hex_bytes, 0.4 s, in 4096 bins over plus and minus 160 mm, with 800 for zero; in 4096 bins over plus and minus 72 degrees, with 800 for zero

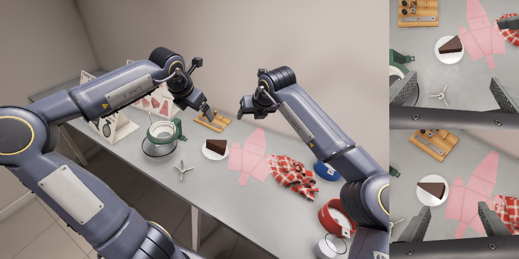R 208 409 530, 0 87 50, 100 -2 5, 71. L 11 366 504, 35 87 35, 71 0 -71, 110. Base. Head 35 42. Camera 723, 0 67 74, 100 0 0

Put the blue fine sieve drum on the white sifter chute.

8018008018008008005BE8027FF802800800800000CD069D7AF800800
